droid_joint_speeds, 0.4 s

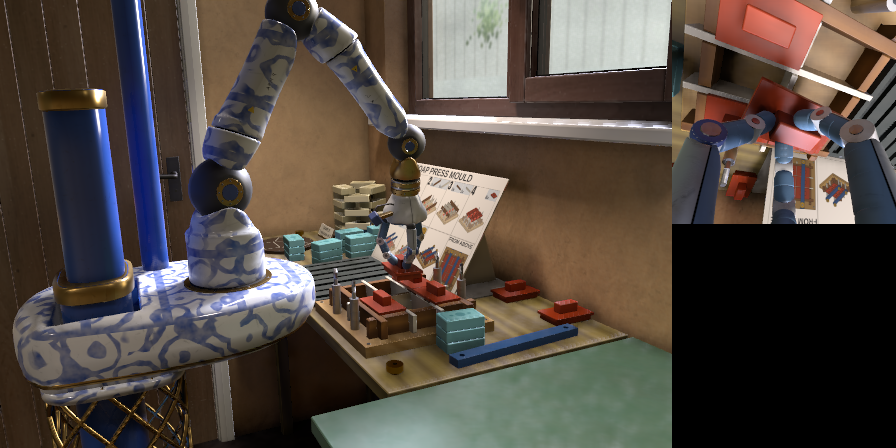R joints -9 21 -10 124 19 35 -99, 437 33 123, 2 13 -99, 12 98 13, 20, tips 0 -17 146, 17 9 146, -15 8 146. Torso joints 542. Base. Camera -98 -1037 468, 33 92 -21, 94 -35 -4

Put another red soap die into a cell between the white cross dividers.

[-0.08, 0.12, 0.19, 0.02, 0.03, -0.14, -0.09, 0.96, 0.000, 0.000, 0.000, -0.003, 0.002, 0.000, 0.000, 0.000, 0.000, 0.000, 0.000, 0.000, 0.000]
